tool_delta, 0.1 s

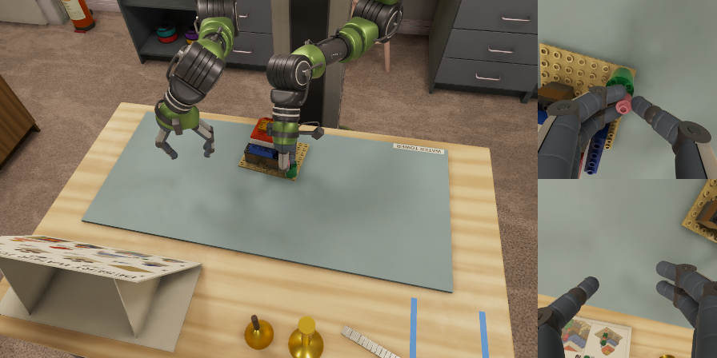R -229 676 601, 0 100 0, 99 0 15, 60, tips 0 -39 146, 12 38 147, -12 38 147. L -5 745 610, -1 100 4, -18 3 -98, 6, tips 0 12 145, 12 -10 146, -12 -11 146. Base. Camera 816, -5 80 60, 100 6 0

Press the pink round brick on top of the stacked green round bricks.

R500500500500500500501t500500500i500500501m500500500 L500500499500500500506t500503500i500496500m500496500 B500500500
